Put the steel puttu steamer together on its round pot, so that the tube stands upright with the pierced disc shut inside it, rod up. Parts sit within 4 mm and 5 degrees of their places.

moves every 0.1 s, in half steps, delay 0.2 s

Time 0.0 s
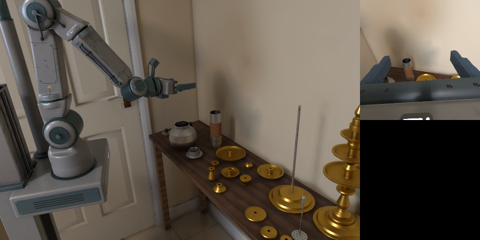C523 R496577525571517568570499428110e396502482

hold
B505500495
B516500484
B532499467
R507502498 B546498452
B556497443
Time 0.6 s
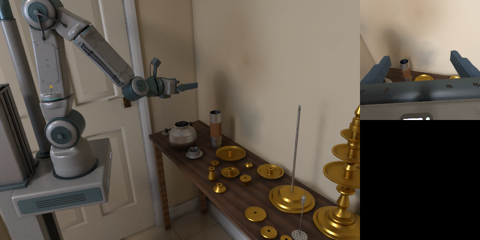C523 R500577523573517567568499426110e399502482

B558497442
B554497446
B545498456
B532499470
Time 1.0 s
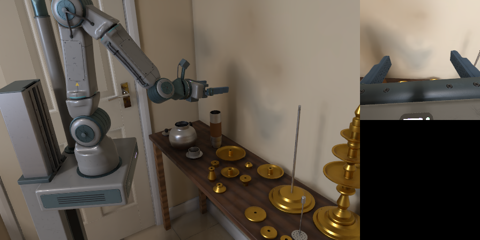C523 R529578504582517554555499417110e420502481

B516500486
R495498503
hold
hold
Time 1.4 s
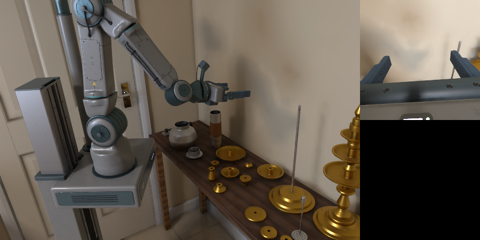C523 R542578493586517548548499413110e434502478

hold
hold
hold
R512516483494498506500
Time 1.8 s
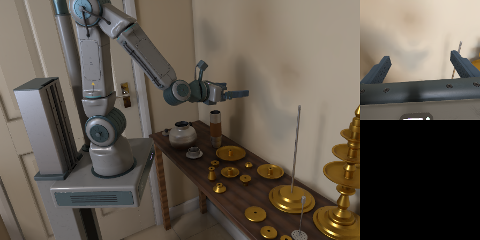C523 R541577494586517548549499413110e434502478

R528536467489496513489
R540552450483492520500
R545560443477490524491
R543560443474488527500
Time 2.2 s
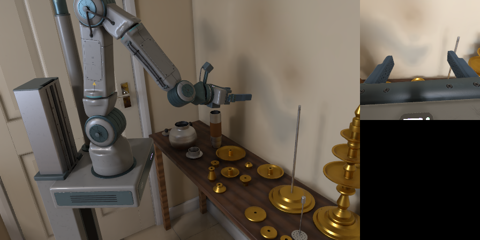C523 R545582490584524548551498414099e438502477

R541558446474490527493
R538554450474490527500
R534552450474490527493
R532550450474490527500
